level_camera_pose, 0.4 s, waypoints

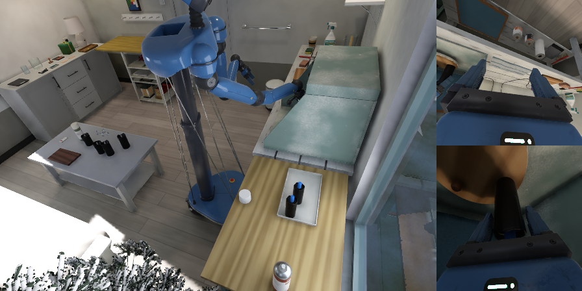R 492 991 1432, 40 90 17, -39 0 92, 68. L 167 943 1819, 56 82 -6, 11 0 99, 94. Base. Camera 1993, -8 66 75, 99 12 0
R623748608540590517461500592068 L542736705556582494511500599094 B500500500

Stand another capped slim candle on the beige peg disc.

R622746608540590517461500592068
